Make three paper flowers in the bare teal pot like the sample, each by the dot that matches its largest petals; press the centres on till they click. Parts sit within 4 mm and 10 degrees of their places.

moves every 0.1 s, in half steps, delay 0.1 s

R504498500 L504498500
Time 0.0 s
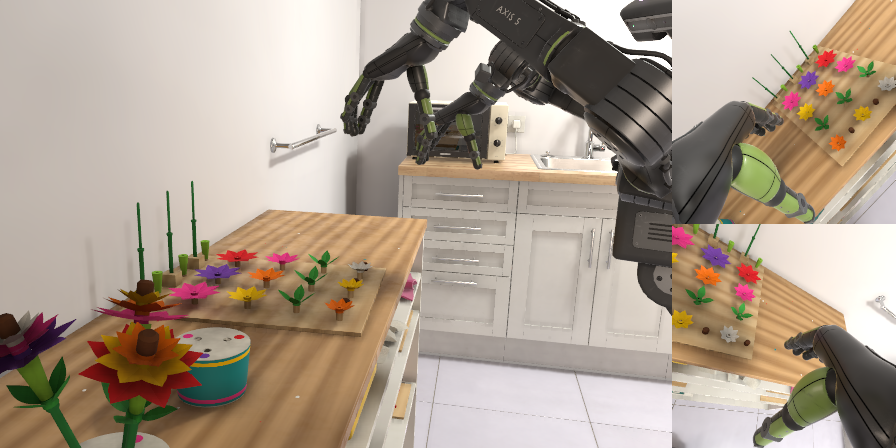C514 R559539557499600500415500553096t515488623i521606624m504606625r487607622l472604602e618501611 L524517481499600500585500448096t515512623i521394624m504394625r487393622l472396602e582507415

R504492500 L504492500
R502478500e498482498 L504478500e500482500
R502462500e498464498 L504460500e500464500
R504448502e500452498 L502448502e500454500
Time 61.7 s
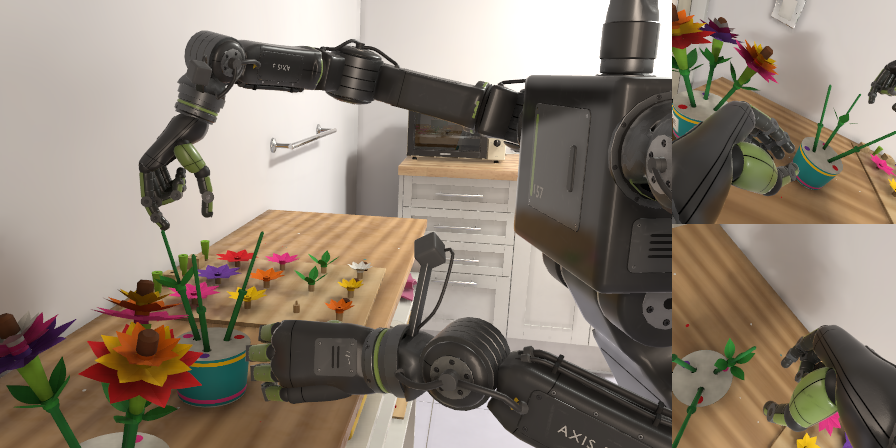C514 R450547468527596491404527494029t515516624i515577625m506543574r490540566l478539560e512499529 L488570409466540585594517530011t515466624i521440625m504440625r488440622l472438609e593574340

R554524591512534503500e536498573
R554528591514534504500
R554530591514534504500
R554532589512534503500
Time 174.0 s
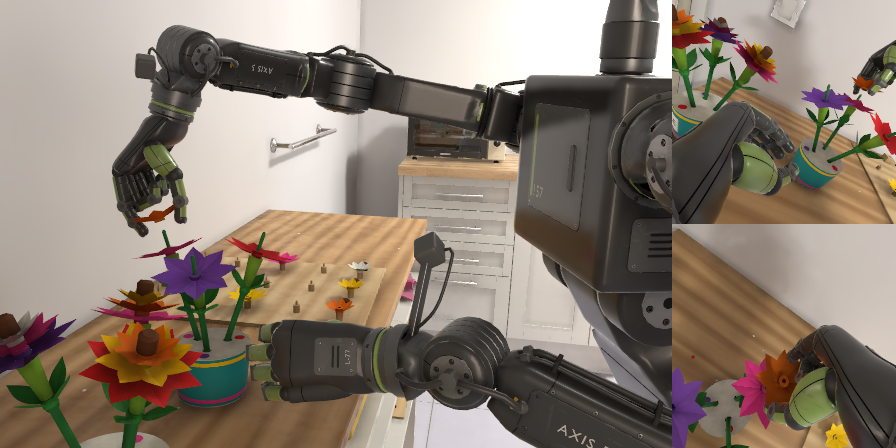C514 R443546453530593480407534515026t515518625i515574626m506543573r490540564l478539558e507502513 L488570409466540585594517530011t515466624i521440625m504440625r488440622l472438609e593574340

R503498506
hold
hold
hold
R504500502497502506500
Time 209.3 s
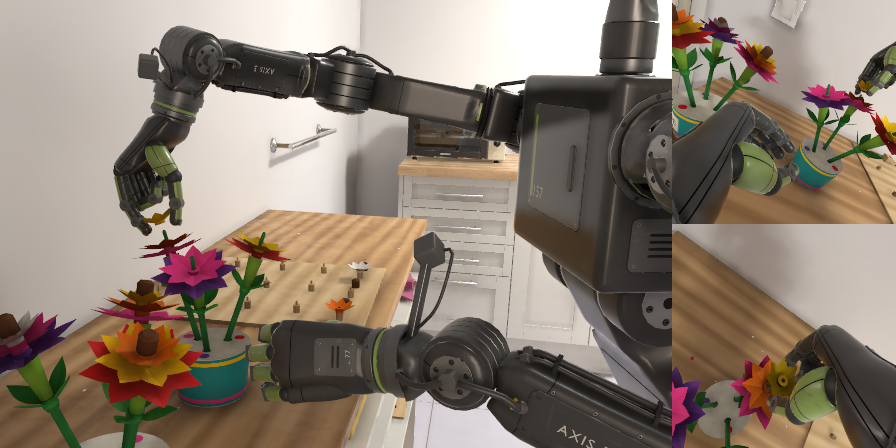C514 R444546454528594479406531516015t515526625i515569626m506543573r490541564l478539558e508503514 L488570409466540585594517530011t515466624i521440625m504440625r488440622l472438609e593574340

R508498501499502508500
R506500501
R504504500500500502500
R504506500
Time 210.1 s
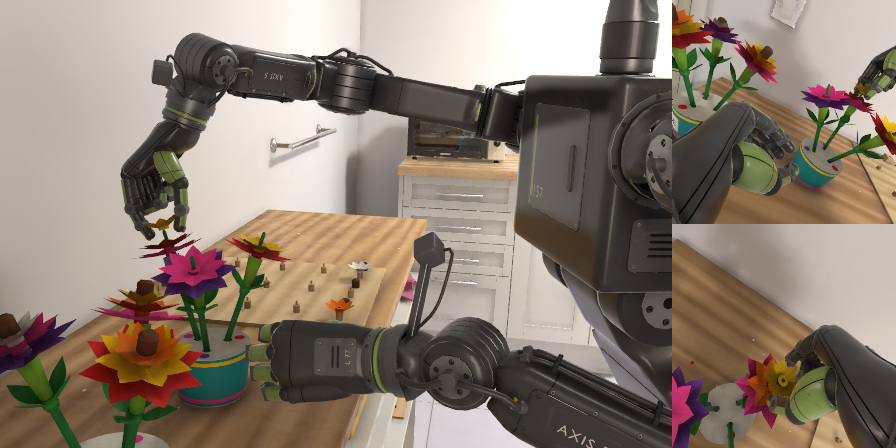C514 R445548453523595478405527517015t515526625i515569626m506543573r490541564l478539558e508503518 L488570409466540585594517530011t515466624i521440625m504440625r488440622l472438609e593574340

R506508501
hold
hold
hold
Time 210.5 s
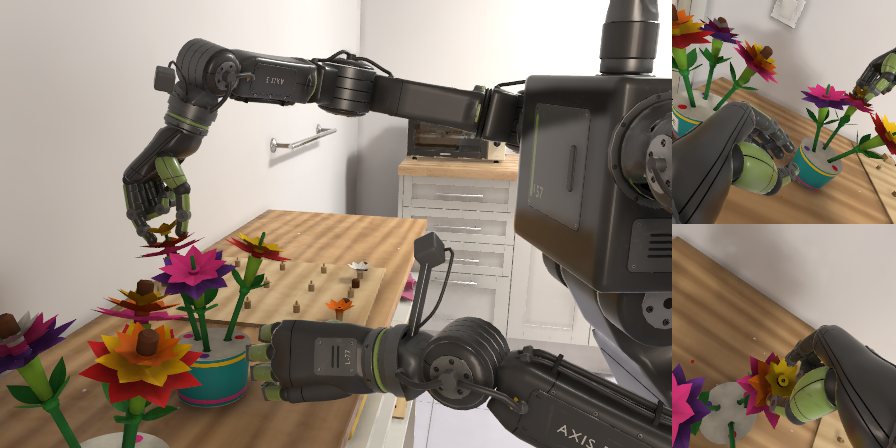C514 R445549453523595478405527517015t515526625i515569626m506543573r490541564l478539558e508504519 L488570409466540585594517530011t515466624i521440625m504440625r488440622l472438609e593574340

hold
Rt501500500i500499500
Rt500498500i500502500
Rt500495500i500505500
Rt500488500i500511500
Rt500486500i500513500m500500501r500500501l500500501
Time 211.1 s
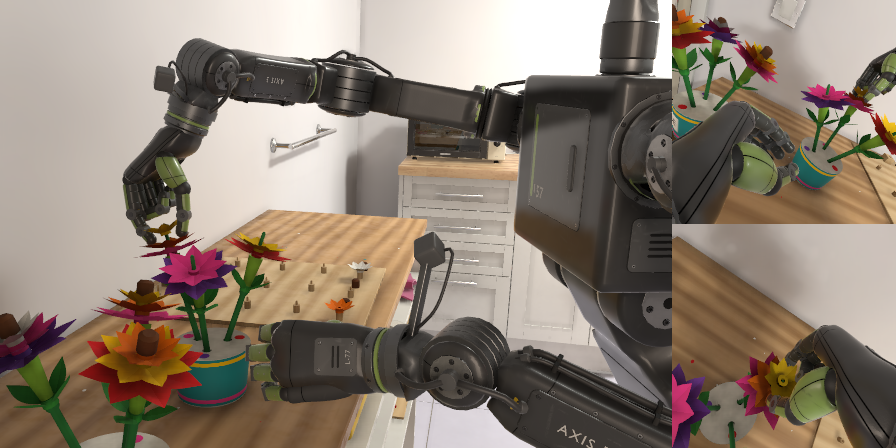C514 R445549453523595478405527517017t515525625i515571626m506543573r490541564l478539558e508504519 L488570409466540585594517530011t515466624i521440625m504440625r488440622l472438609e593574340

Rt500491500i500506500
Rt500498500m500500501
Ri500498500l501500501
Rr500500501
R500488504t500501500
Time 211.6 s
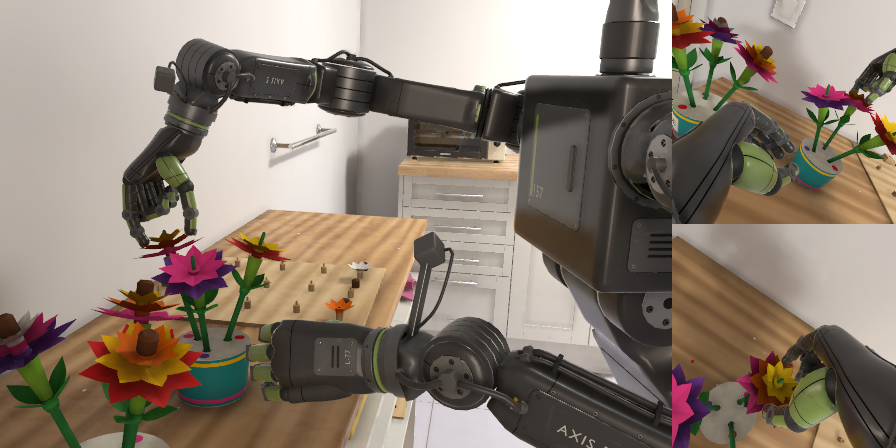C514 R445549453523595478405527517033t515513625i515581626m506543574r490541565l478539559e508504519 L488570409466540585594517530011t515466624i521440625m504440625r488440622l472438609e593574340

R493472507
R503468527500506500500
R524476555504516500500
R545490580508522501500
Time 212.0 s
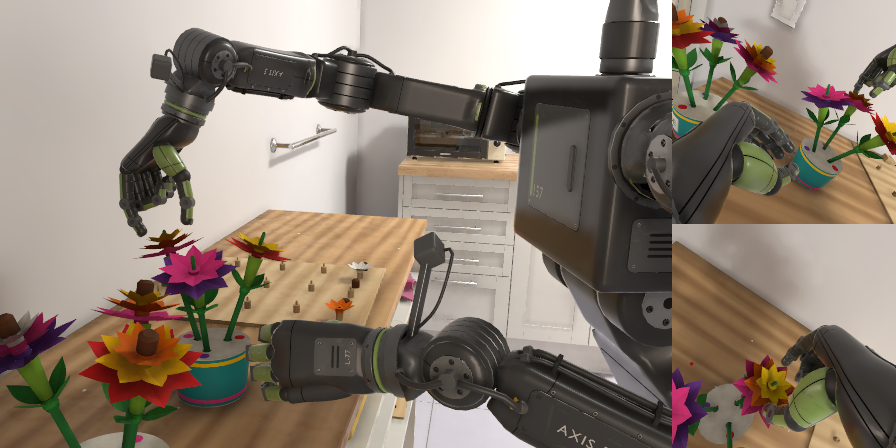C514 R445545455523595477406527518032t515514625i515580626m506543574r490541566l479539560e508502519 L488570409466540585594517530011t515466624i521440625m504440625r488440622l472438609e593574340

R558504591508524503500
R562514594508526503500
R564520592508528501500
R565522588508528499500e540500573
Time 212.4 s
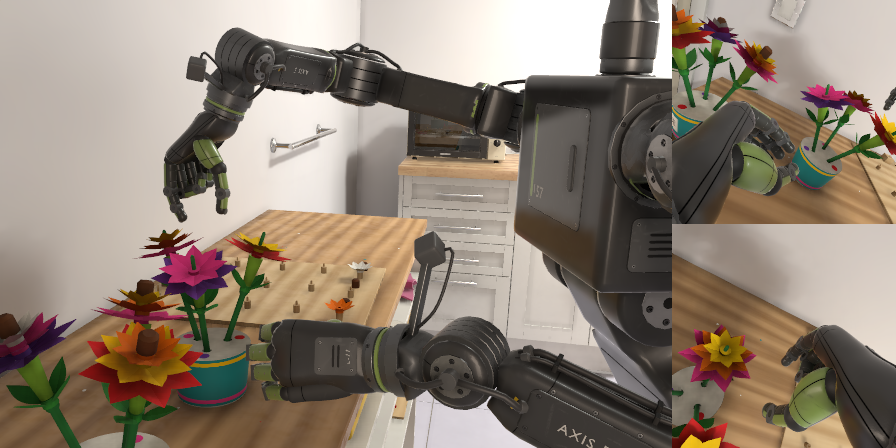C514 R455546473517596479410524536032t515514625i515580626m506543574r490541566l479539560e515500537 L488570409466540585594517530011t515466624i521440625m504440625r488440622l472438609e593574340

R565524588508526499500e543498567
R565526588508526501500
R565526588508528501500
R565528588510528499500
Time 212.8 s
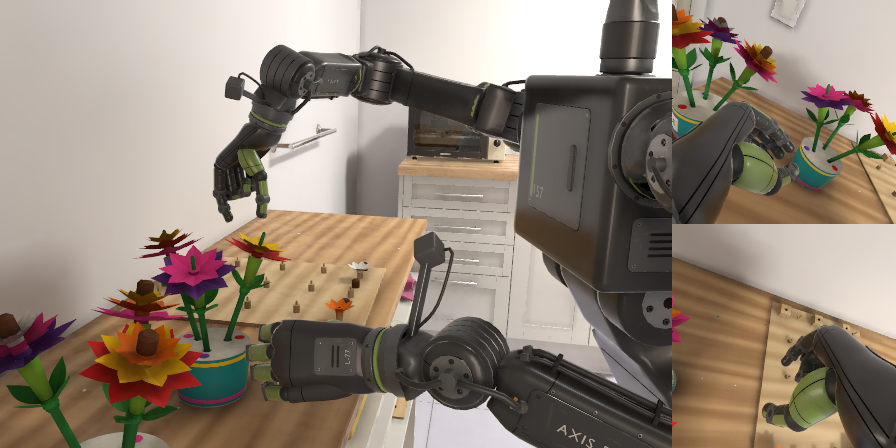C514 R468551491512597481419520555032t515514625i515580626m506543574r490541566l479539560e524501553 L488570409466540585594517530011t515466624i521440625m504440625r488440622l472438609e593574340

R563530588510526499500
R563532586508526501500
R565530584508526501500
R565530582508526501500
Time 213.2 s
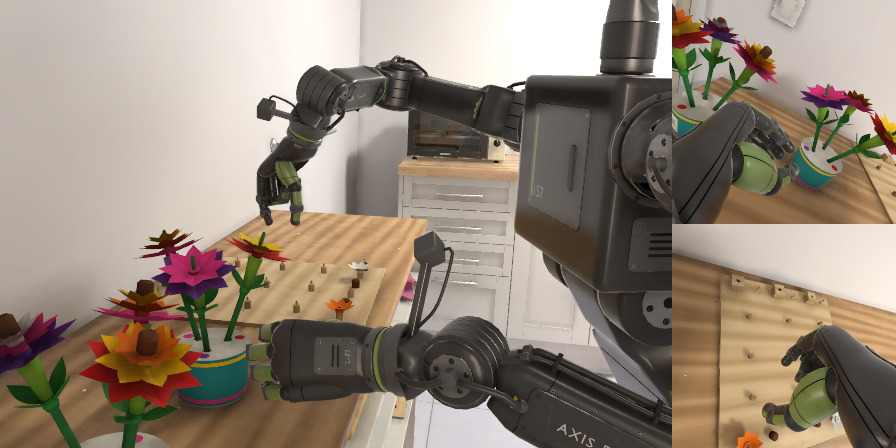C514 R482558510507599485432516571032t515514625i515580626m506543574r490541566l479539560e536505565 L488570409466540585594517530011t515466624i521440625m504440625r488440622l472438609e593574340

R563532582508528501500
R563534582508528501500
R563534580510526499500
R563536580510526501500
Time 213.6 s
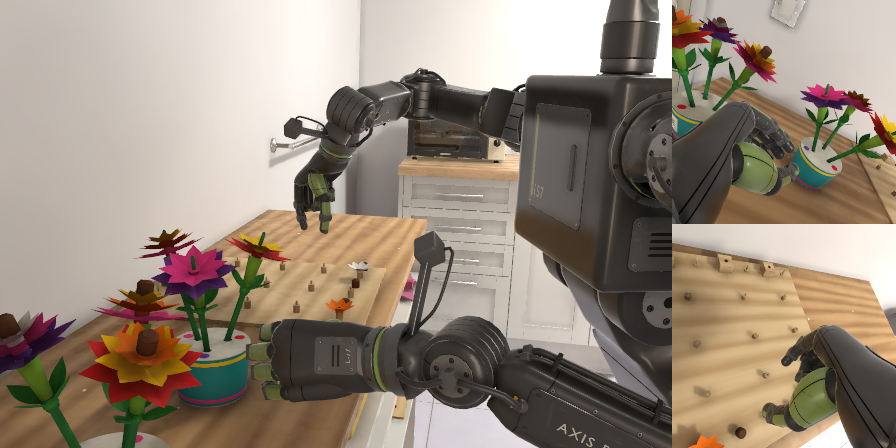C514 R495565529503599489447511584032t515514625i515580626m506543574r490541566l479539560e550510576 L488570409466540585594517530011t515466624i521440625m504440625r488440622l472438609e593574340

R562538577508526501500
R562542577508526501500
R560546573508526501500
R551544562508524501500
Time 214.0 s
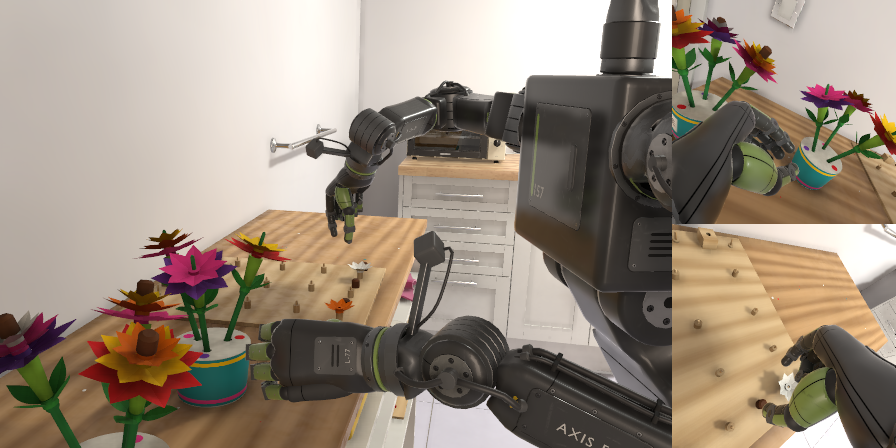C514 R508574546501600495465505593032t515514625i515580626m506543574r490541566l479539560e567516582 L488570409466540585594517530011t515466624i521440625m504440625r488440622l472438609e593574340

R539540547506520501500
R525532531504514500500
R514526516504510500500
R507518507
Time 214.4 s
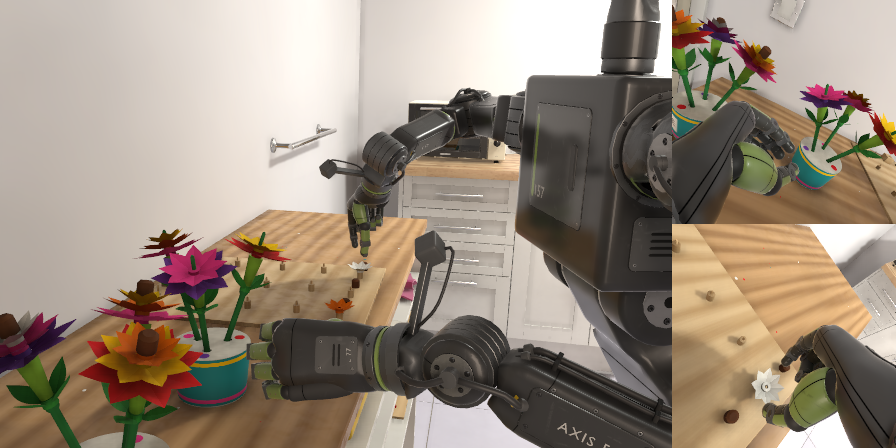C514 R517583558500600499479501598032t515514625i515580626m506543574r490541566l479539560e577518583 L488570409466540585594517530011t515466624i521440625m504440625r488440622l472438609e593574340

hold
hold
hold
hold
hold
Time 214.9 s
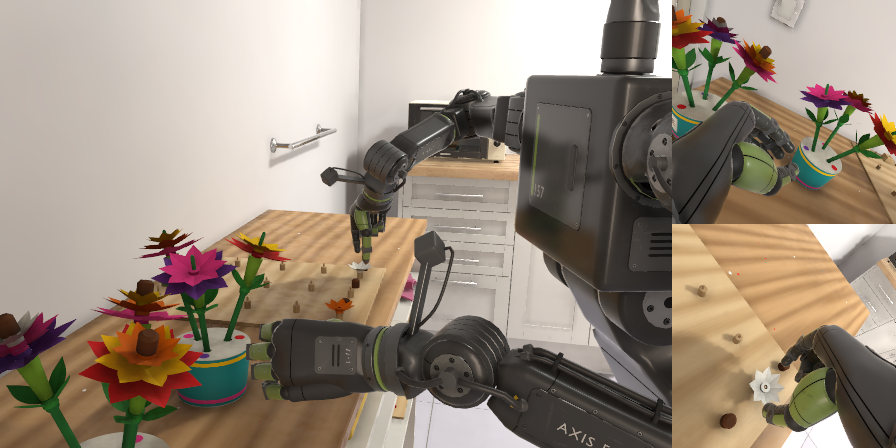C514 R517586559500600500481500598032t515514625i515580626m506543574r490541566l479539560e577519583 L488570409466540585594517530011t515466624i521440625m504440625r488440622l472438609e593574340

R498498496
hold
R498498496
hold
hold
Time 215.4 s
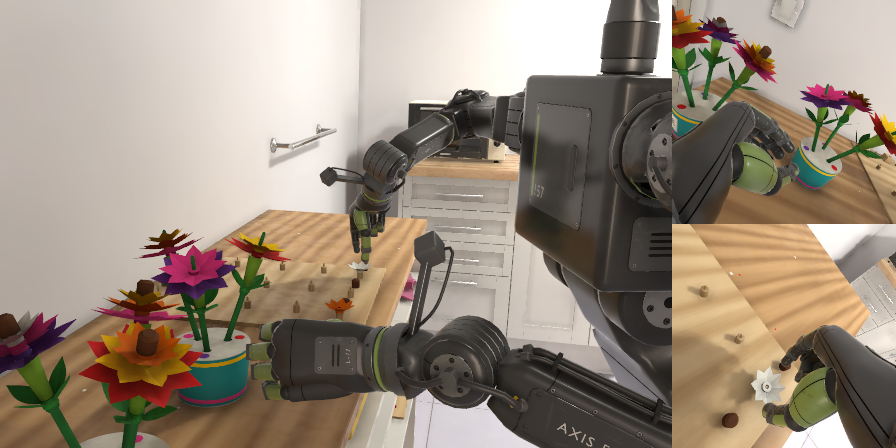C514 R517586558500600500481500598032t515514625i515580626m506543574r490541566l479539560e576518583 L488570409466540585594517530011t515466624i521440625m504440625r488440622l472438609e593574340

R502516500500502500500t500499500
R502534500
R502538500500502500500
R502532500
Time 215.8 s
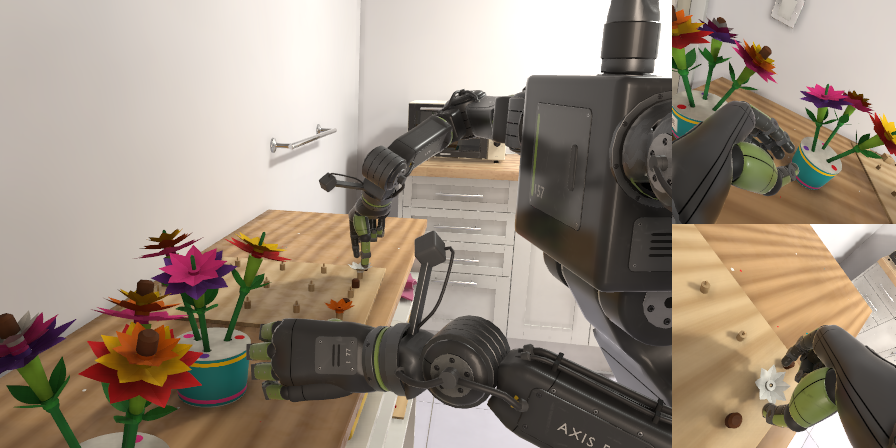C514 R517590558500600500482500598033t515514625i515580626m506543574r490541566l479539560e574519583 L488570409466540585594517530011t515466624i521440625m504440625r488440622l472438609e593574340

R502524498
R502516498
hold
hold
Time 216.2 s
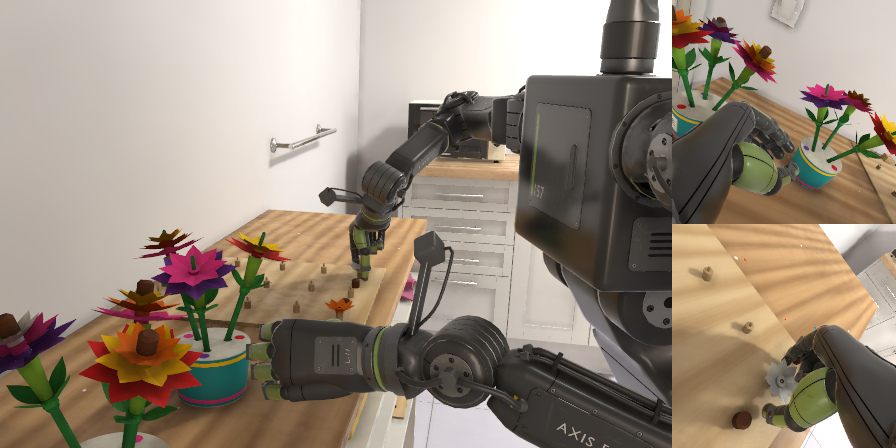C514 R517596558500600500483500598033t515513625i515580626m506543574r490541566l479539560e572519583 L488570409466541585594517530011t515466624i521440625m504440625r488440622l472438609e593574340

R500498498
hold
Rt500506500i500494500
Rt500502500i500498500
R502498500t500502500i500498500r500500499l500500499
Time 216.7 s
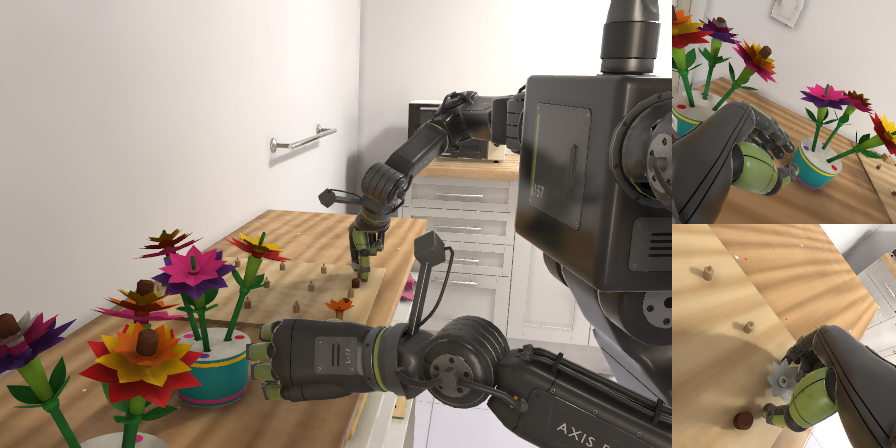C514 R517596558500600500483500598031t515514625i515578626m506543574r490541566l479539560e571519583 L488570409466540585594517530011t515466624i521440625m504440625r488440622l472438609e593574340

Rt500505500i500494500r500499500l500500499
Rl500501500
Ri500494500l500500501
Rt500505500i500496500
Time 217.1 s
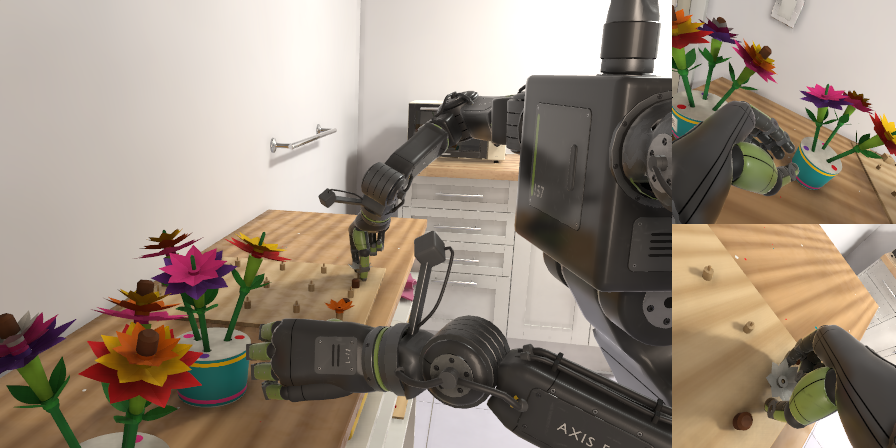C514 R517596558500600500482500598022t515520625i516571626m506543574r490540566l479539559e572519583 L488570409466540585594517530011t515466624i521440625m504440625r488440622l472438609e593574340

Rt500502499i500497499l500499500
Rt500502499i500497499m500500499r500501499l500500499
Rt499502500i499500500m500500501r500501500
R502496498
R500482496t500501500
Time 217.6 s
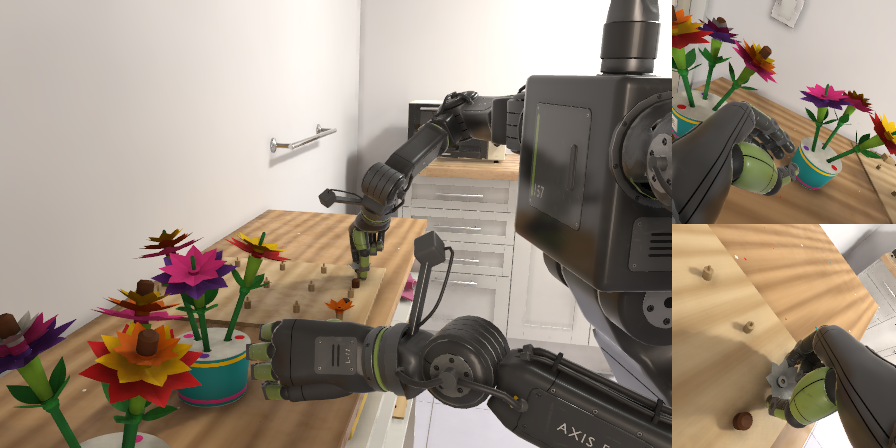C514 R517596558500600500483500598017t515524624i516568625m506543573r490540566l479539559e572519583 L488570409466540585594517530011t515466624i521440625m504440625r488440622l472438609e593574340

R495464491500496500500l500500501
R478454467502484498500
R463452439505472494500e439488489
R451454420505464494500e414482480
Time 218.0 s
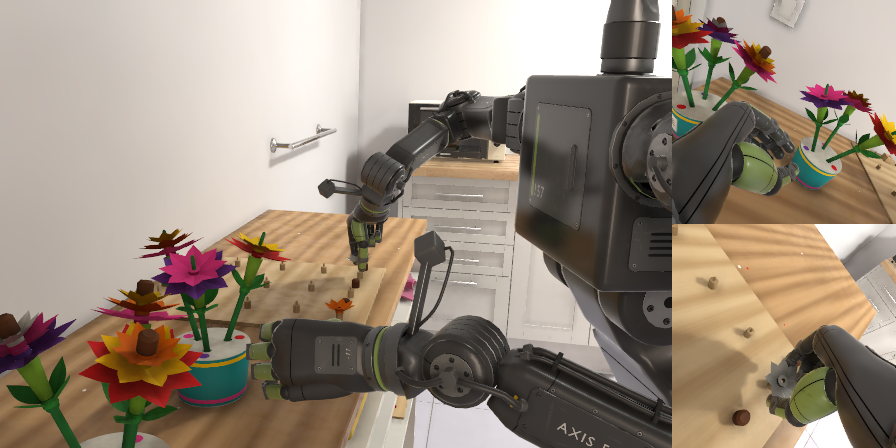C514 R515590555501600500478500598016t515525624i515569626m506543574r490541566l478539560e571519583 L488570409466540585594517530011t515466624i521440625m504440625r488440622l472438609e593574340

R446454411503462494500e409478472 Le502500500
R448454410503462492500e410476464
R450452410505462493500
R454450410505462494500
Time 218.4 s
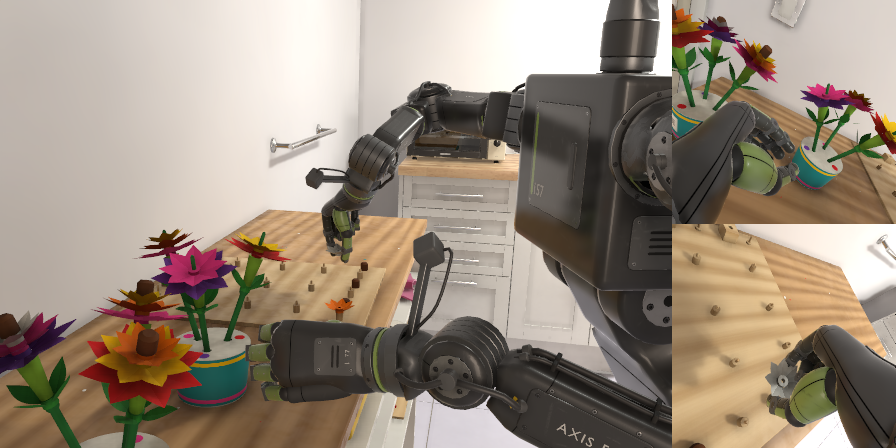C514 R504580537505600504452499588016t515525624i515569626m506543574r490541566l478539560e552514577 L488570409466541585594517530011t515466624i521440625m504440625r488440622l472438609e593574340

R454450410503462494500
R456450410503462494500
R458450409503460494500
R460450407503460494500
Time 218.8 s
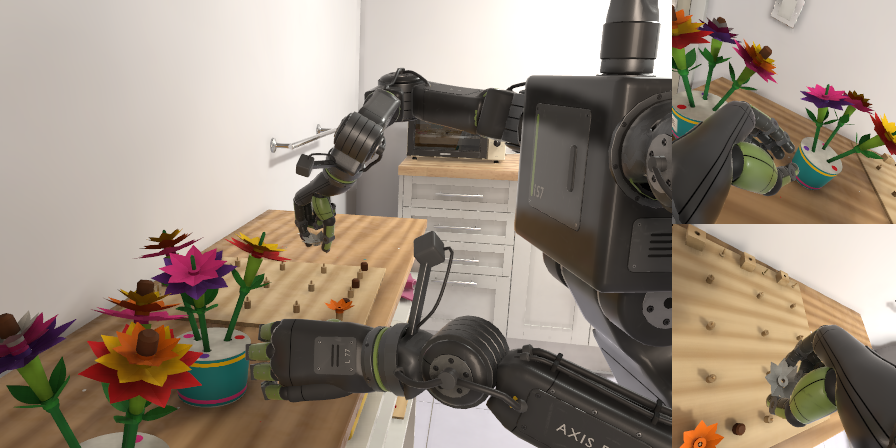C514 R494570518508599509429499571016t515525624i515569626m506543574r490541566l478539560e535508566 L488570409466540585594517530011t515466624i521440625m504440625r488440622l472438609e593574340

R460450407503462494500
R460450407505462494500e451462432
R462452405505462494500e456462429
R464452405503462494500
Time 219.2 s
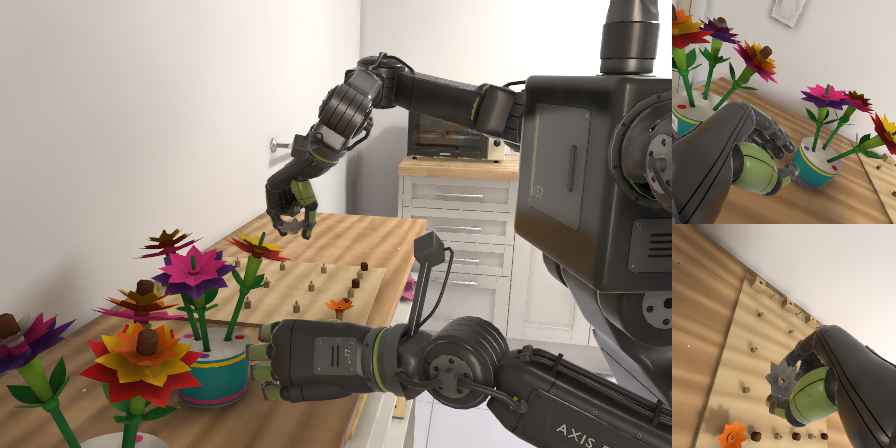C514 R485559498509598515412501547016t515525624i515569626m506543574r490541566l478539560e523501552 L488570409466540585594517530011t515466624i521440625m504440625r488440622l472438609e593574340

R466452406503462494500
R467454404503462494500
R467456402503462494500
R469458402503462494500
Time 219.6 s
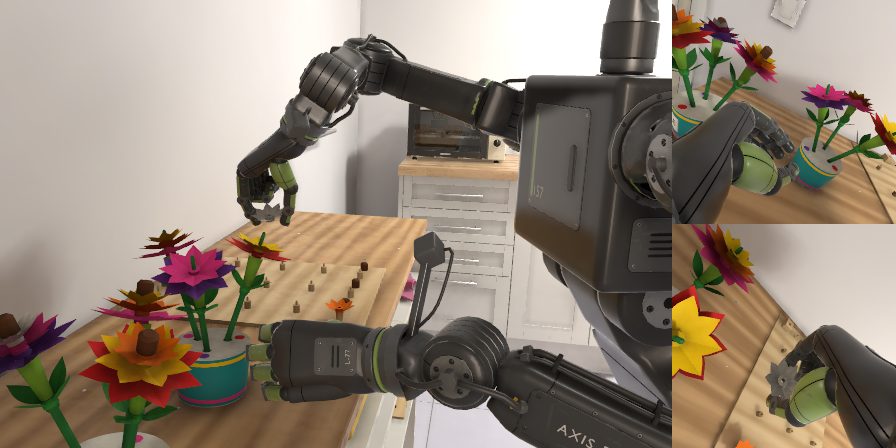C514 R477549477509597521402505521016t515525624i515569626m506543574r490541566l478539560e516495536 L488570409466540585594517530011t515466624i521440625m504440625r488440622l472438609e593574340

R469460402502462496500
R471462400502462496500
R471466398501462494500
R471472396503462494500
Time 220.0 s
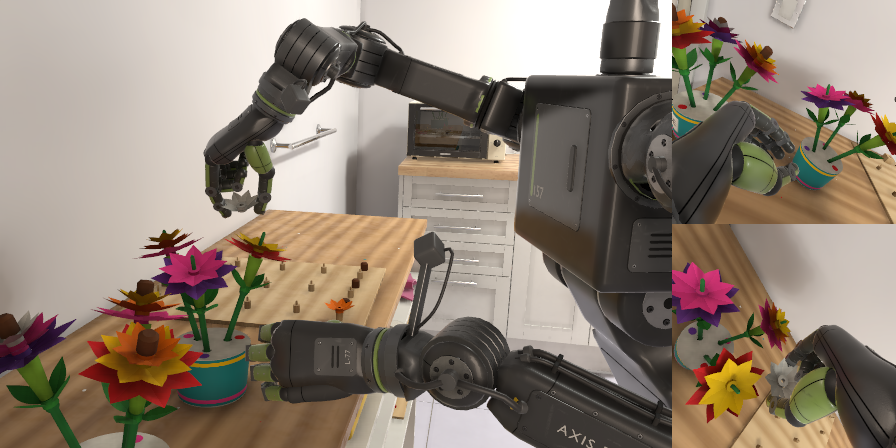C514 R470541455507596526401509493016t515525624i515569626m506543574r490541566l478539560e511491519 L488570409466540585594517530011t515466624i521440625m504440625r488440622l472438609e593574340

R473478396503462494500
R473490396503462494500
R475504403500462496500
R482522428500468496500
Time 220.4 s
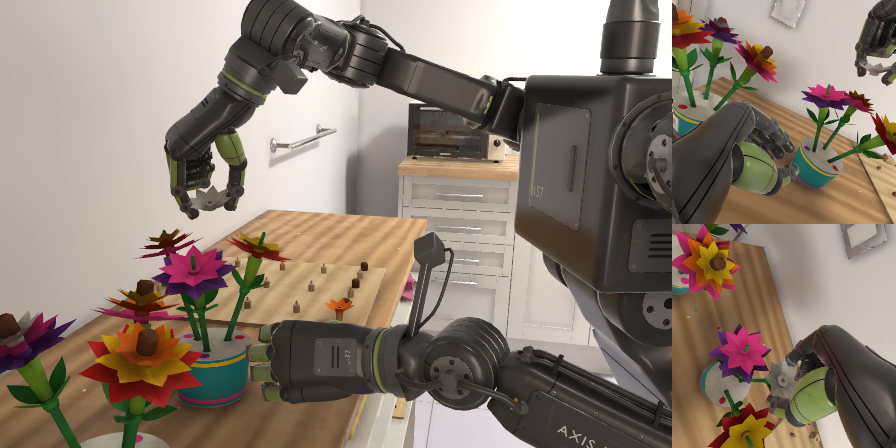C514 R463536432505595530407515465016t515525624i515569626m506543574r490541566l478539560e510492499 L488570409466540585594517530011t515466624i521440625m504440625r488440622l472438609e593574340

R489536456500476498500
R494538485500484500500
R500530502500488500500
R501516508
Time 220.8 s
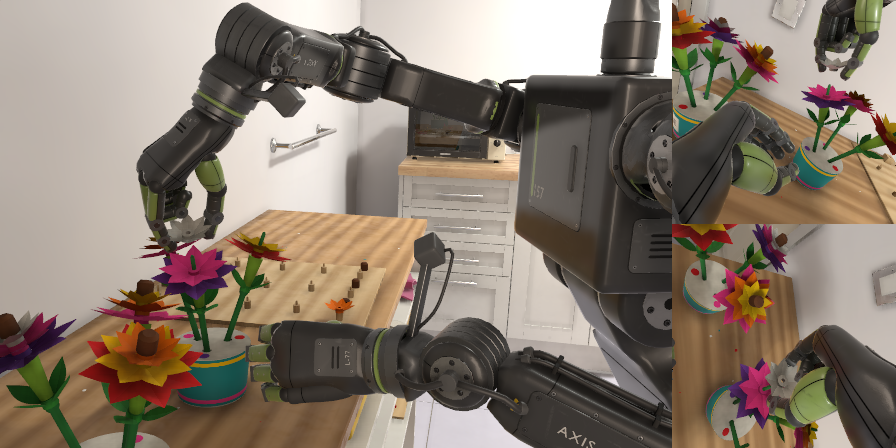C514 R460543420501595532416518449016t515525624i515569626m506543574r490541566l478539560e510497489 L488570409466540585594517530011t515466624i521440625m504440625r488440622l472438609e593574340

hold
hold
hold
hold
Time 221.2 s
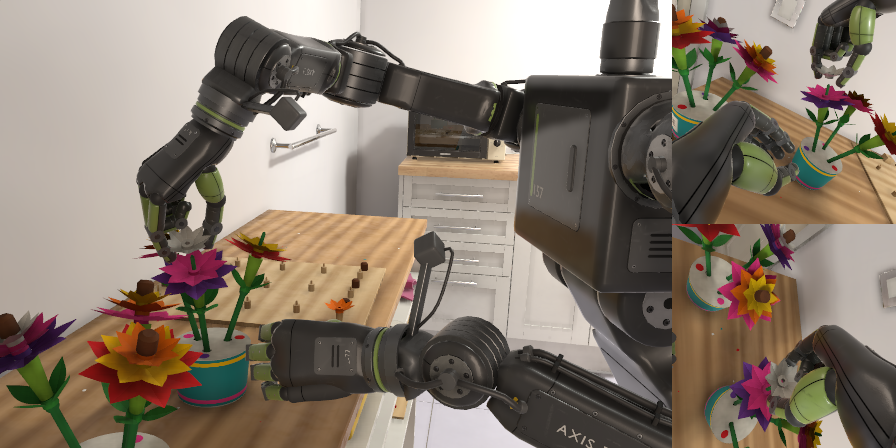C514 R460545421500595532418518446016t515525624i515569626m506543574r490541566l478539560e509498490 L488570409466540585594517530011t515466624i521440625m504440625r488440622l472438609e593574340

hold
R505496507
hold
R504498504
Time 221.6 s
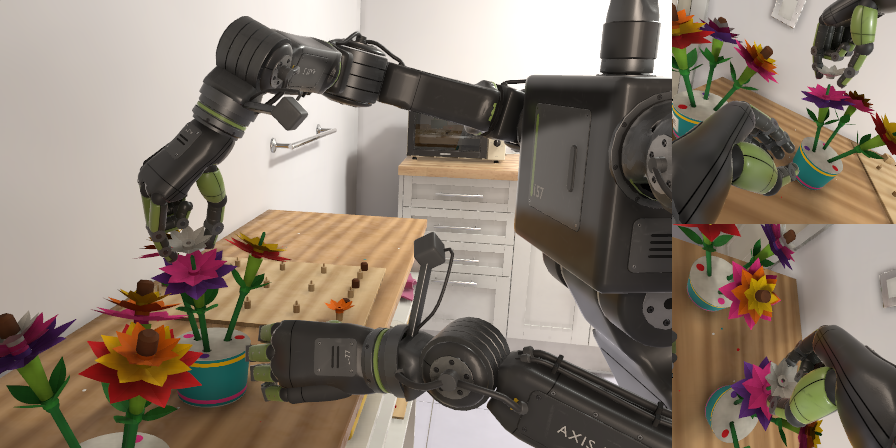C514 R460545421500595532418518446016t515525624i515569626m506543574r490541566l478539560e509498490 L488570409466540585594517530011t515466624i521440625m504440625r488440622l472438609e593574340

hold
hold
R503500506494502497500
R503502508489502495500
R503502508490502497500
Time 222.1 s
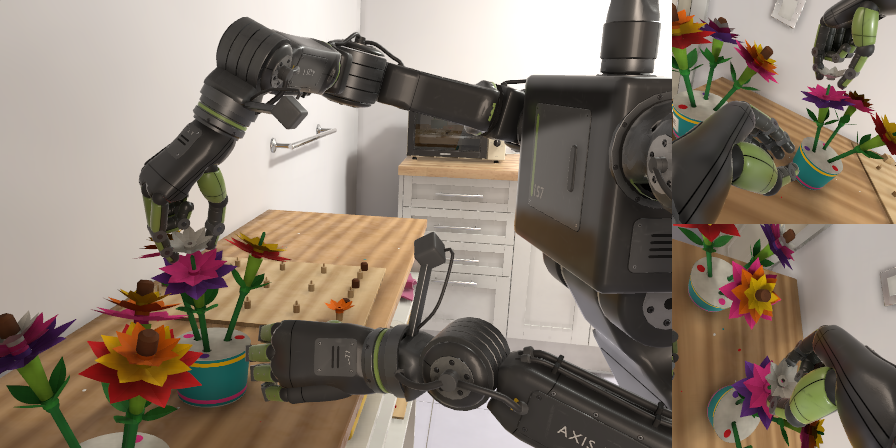C514 R460546422502596529417518447016t515525624i515569626m506543574r490541566l478539560e509498491 L488570409466540585594517530011t515466624i521440625m504440625r488440622l472438609e593574340

R503504506
R504504504
R502506504
R502506504
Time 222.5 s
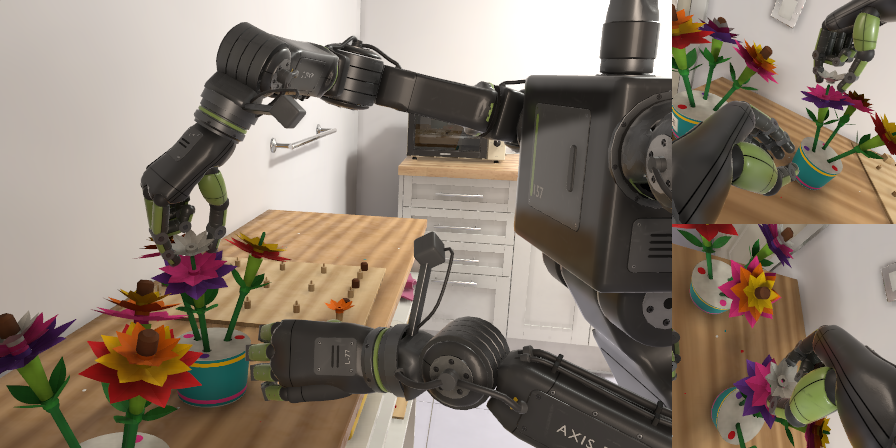C514 R460547422502596527417517446016t515525624i515569626m506543574r490541566l478539560e508499494 L488570409466540585594517530011t515466624i521440625m504440625r488440622l472438609e593574340

R503506506
R503506506
R503508506
hold
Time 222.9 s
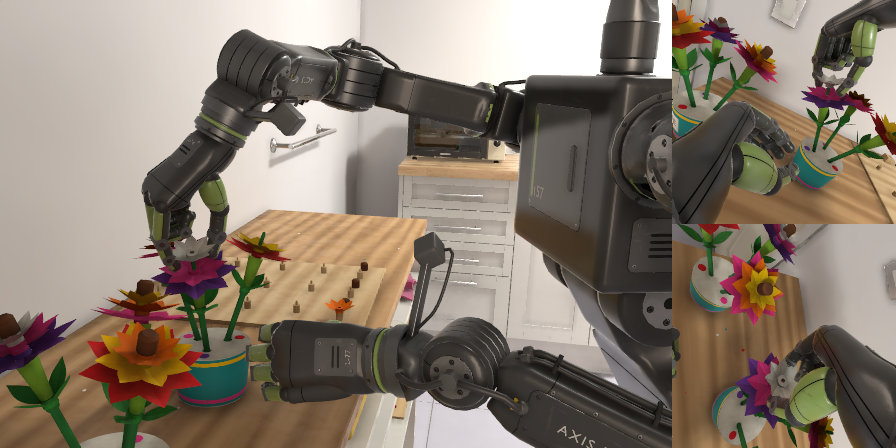C514 R460549423502596527417517447016t515525624i515569626m506543574r490541566l478539560e508500495 L488570409466540585594517530011t515466624i521440625m504440625r488440622l472438609e593574340

hold
R502498502i500499500
hold
Rt500494501i500506500
Rt500487500i500512499
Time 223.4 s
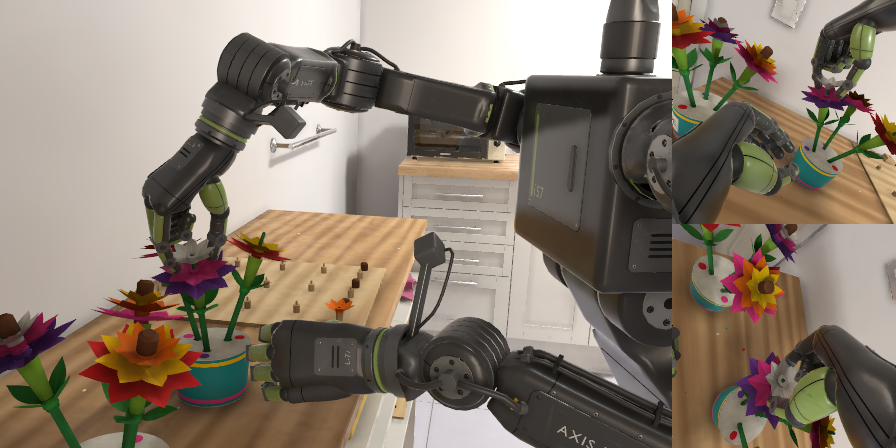C514 R460549423502596527417517447016t515525624i515569626m506543574r490541566l478539560e508501495 L488570409466540585594517530011t515466624i521440625m504440625r488440622l472438609e593574340

Rt500486500i500513499
Rt500491500
Rt500499500i500501500
Rt500502500i500498501
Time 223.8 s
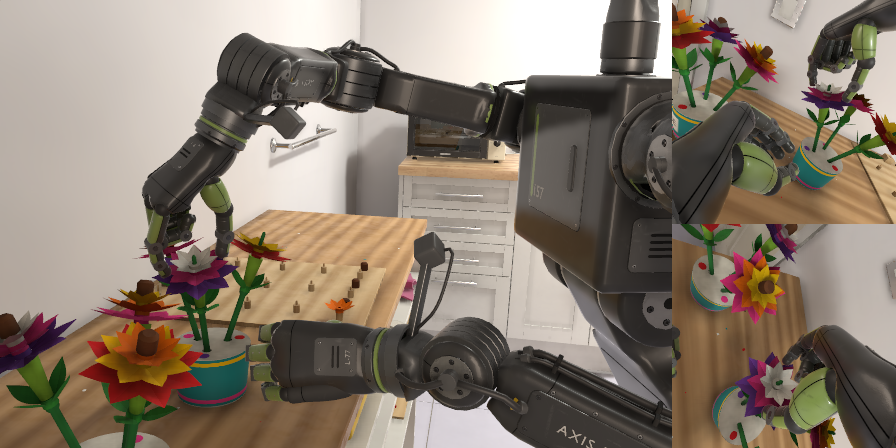C514 R460549423503596527417517447036t515512624i515582625m506543575r490541566l478539560e508501495 L488570409466540585594517530011t515466624i521440625m504440625r488440622l472438609e593574340

R502494502
R502480496
R505464494500502500500t500501500i500499500
R513452508498516502500
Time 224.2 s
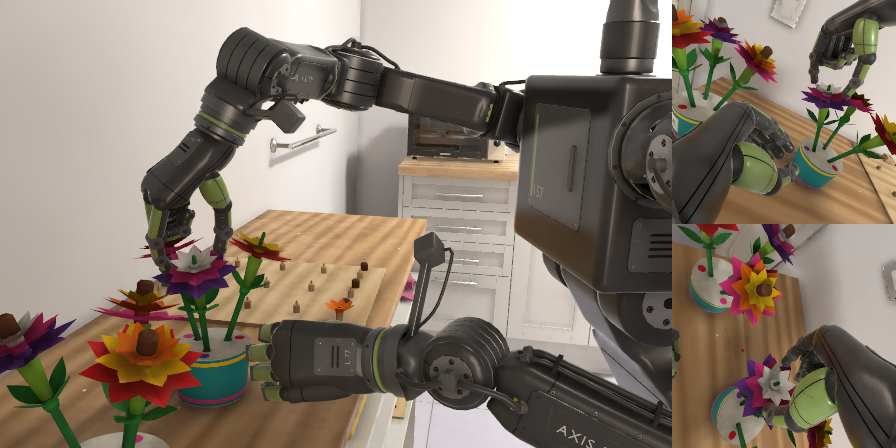C514 R460547423503596527417517447033t515514624i515580626m506543575r490541566l478539560e508500495 L488570409466540585594517530011t515466624i521440625m504440625r488440622l472438609e593574340

R521448527498530504500
R531458548497536506500
R537474561497536506500
R539486569497538506500
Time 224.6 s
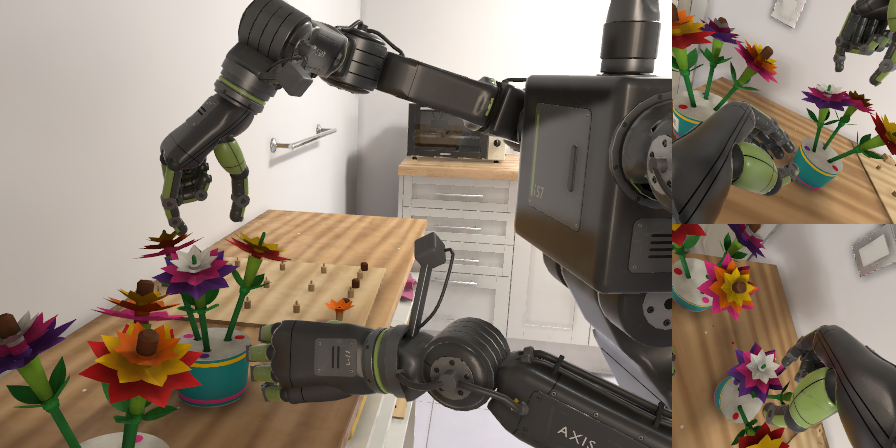C514 R465538429505597524407513465032t515514624i515579626m506543575r490541566l478539560e509493498 L488570409466540585594517530011t515466624i521440625m504440625r488440622l472438609e593574340

R539494569498538504500
R537502569500538504500
R537508569500538504500
R539512569498536504500
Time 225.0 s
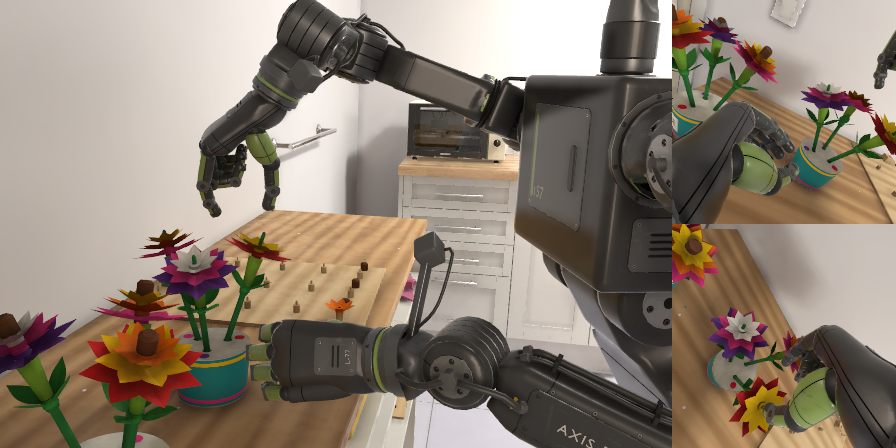C514 R473538443507598520401509492032t515514624i515579626m506543575r490541566l478539560e511490510 L488570409466540585594517530011t515466624i521440625m504440625r488440622l472438609e593574340

R537516569498536504500
R537520569500538504500
R535524566499538506500e510492533
R535528564497538506500e515482532
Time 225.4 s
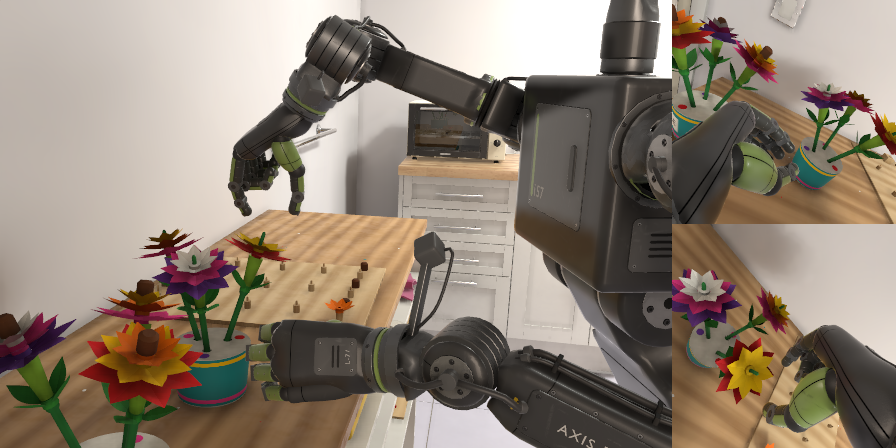C514 R481542457508598516402505519032t515514624i515579626m506543575r490541566l478539560e512489520 L488570409466540585594517530011t515466624i521440625m504440625r488440622l472438609e593574340

R535530562498538504500e517478530
R535530562498536504500e517480526
R533532562500536504500e513492526
R533536560500538504500e512490521
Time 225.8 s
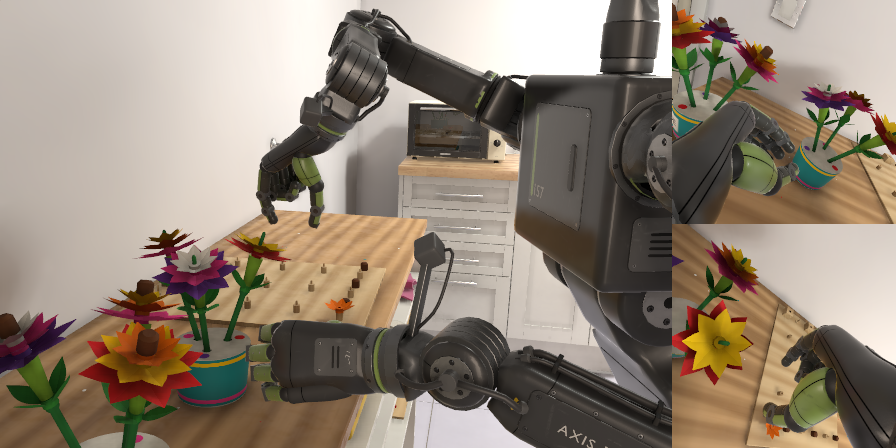C514 R488549470508599511411502545032t515514624i515579626m506543575r490541566l478539560e516485527 L488570409466540585594517530011t515466624i521440625m504440625r488440622l472438609e593574340

R534538558498538504500e512492519
R532540558497538506500
R532542556497536506500
R530544554498536504500
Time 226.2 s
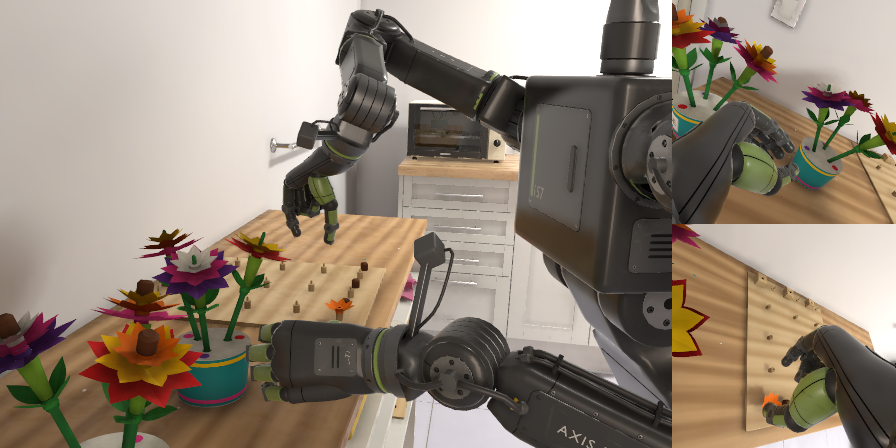C514 R494558482507600507427500568032t515514624i515579626m506543575r490541566l478539560e518485532 L488570409466540585594517530011t515466624i521440625m504440625r488440622l472438609e593574340

R530548552498538504500
R529550550499538506500
R529552548499536506500
R527554545497536506500
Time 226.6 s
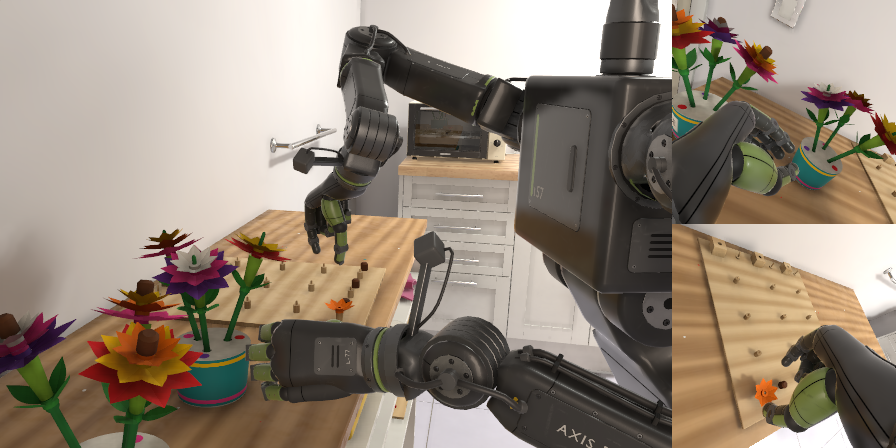C514 R500568492504600504448499586032t515514624i515579626m506543575r490541566l478539560e518491538 L488570409466540585594517530011t515466624i521440625m504440625r488440622l472438609e593574340

R524556541497536506500
R520554533498534504500
R517550526498530504500
R510540515500522504500e494522501
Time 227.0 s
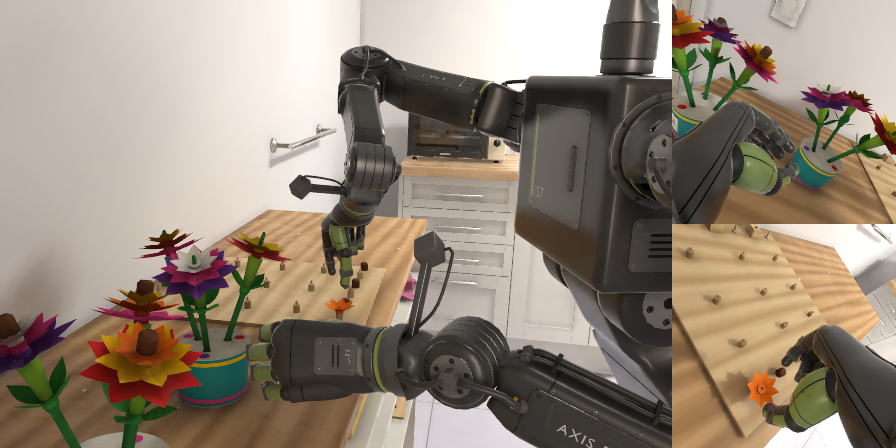C514 R504581500502600501472500596032t515514624i515579626m506543575r490541566l478539560e517499542 L488570409466540585594517530011t515466624i521440625m504440625r488440622l472438609e593574340

R505528507500516502500
R504512502
hold
hold
